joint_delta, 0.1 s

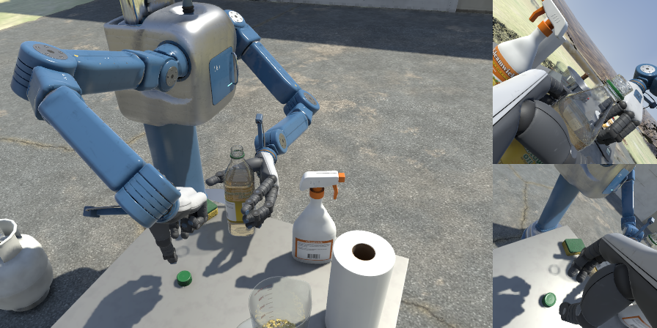R joints -9 113 -13 76 146 -99 -132, 461 -748 139, 0 0 -100, -38 92 0, 52, tips 21 29 177, 34 103 178, 9 103 178, -14 57 94, -30 55 85. L joints 55 -11 -76 86 -152 19 -68, 503 -567 155, -44 -90 -5, -90 44 1, 136, tips 22 11 175, 30 -146 178, 5 -149 178, -18 -150 173, -40 -147 146. Torso joints 320. Camera 907 -1208 781, -39 72 -58, 89 44 -5

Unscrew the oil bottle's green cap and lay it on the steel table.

R500500500500500500500499t500500500i500500500m499500501r500500500l500500500 L499506500508501500500499t500500500i500497500m500500500r500500500l500500500
